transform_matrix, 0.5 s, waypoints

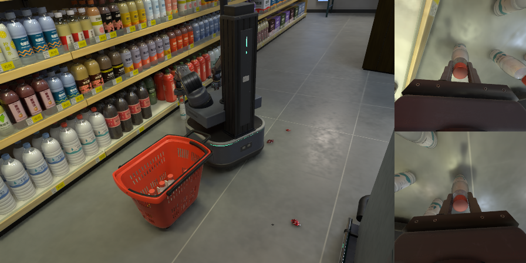R 564 -352 175, 0 0 -100, 35 -94 0, 35. L 635 -9 177, 0 0 -100, -64 -77 0, 32. Base. Camera -1330 995 1198, 74 -43 -52, -54 -84 -8
right matrix: 0.938 0.345 -0.002 0.564 0.345 -0.938 -0.001 -0.352 -0.002 0.001 -1.000 0.175; gripper: 0.035
left matrix: 0.767 -0.641 0.004 0.635 -0.641 -0.767 0.000 -0.009 0.003 -0.002 -1.000 0.177; gripper: 0.032
base: 0.000 0.000 0.000

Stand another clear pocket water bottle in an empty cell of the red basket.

right matrix: 0.939 0.345 -0.001 0.564 0.345 -0.939 -0.003 -0.352 -0.002 0.003 -1.000 0.179; gripper: 0.025
left matrix: 0.767 -0.642 0.000 0.634 -0.642 -0.767 0.001 -0.010 -0.001 -0.001 -1.000 0.179; gripper: 0.022
